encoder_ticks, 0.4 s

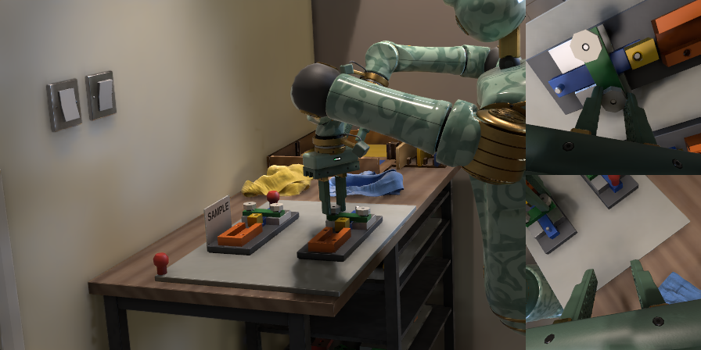R joints 129 74 -106 107 -84 79 -59, 514 -298 1019, 25 52 -82, 91 -42 1, 42. L joints 121 2 -110 87 -94 86 -163, 479 -45 917, -1 -1 -100, 59 80 -1, 26. Torso joints 232. Base. Camera -116 1630 1394, 40 -89 -22, -92 -39 -7
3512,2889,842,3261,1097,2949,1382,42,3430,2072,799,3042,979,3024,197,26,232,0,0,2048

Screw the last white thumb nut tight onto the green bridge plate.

3512,2889,842,3261,1096,2949,1382,42,3426,2075,807,3041,972,3029,541,38,232,0,0,2048
